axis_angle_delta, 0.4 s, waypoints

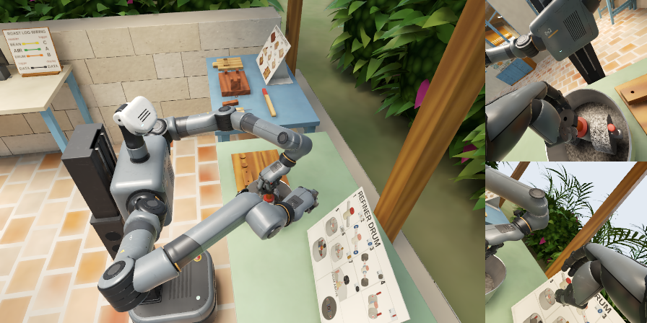R 568 -280 290, 41 29 -87, 71 50 50, 36, tips 17 20 123, 26 73 125, 6 73 125, -13 41 66. L 511 -57 145, 0 -1 -100, 96 29 0, 32, tips 17 -21 123, 26 -69 125, 6 -70 125, -14 -42 57. Base. Camera 325 -835 1011, 8 73 -67, 99 -13 -2

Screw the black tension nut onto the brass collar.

right position: 0.0 0.0 0.0; gripper: 3.6; thumb: 0.0 0.0 0.0; index: 0.0 0.0 0.0; middle: 0.0 0.0 0.0; ring: 0.0 0.0 0.0
left position: 0.0 0.0 -0.2; rotation: 0.38 0.92 0.00 0.5; gripper: 3.0; thumb: 0.0 0.1 0.0; index: 0.0 -0.1 0.0; middle: 0.0 -0.1 0.0; ring: 0.0 0.0 0.0
base: 0.0 0.0 0.0
